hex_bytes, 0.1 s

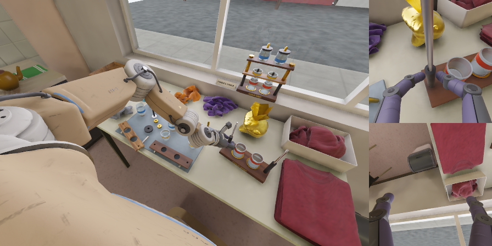R 602 256 20, 31 91 26, -63 0 77, 126, tips 0 -74 146, 0 74 147. L 210 547 382, 66 64 38, 50 0 -86, 18, tips 0 18 145, 0 -17 146. Base. Head 36 48. Camera 627, 0 74 67, 100 0 0

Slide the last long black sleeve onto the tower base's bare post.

8008008008008008000008008008008008008007FA803801800800800C85800800800800800800800800800800800
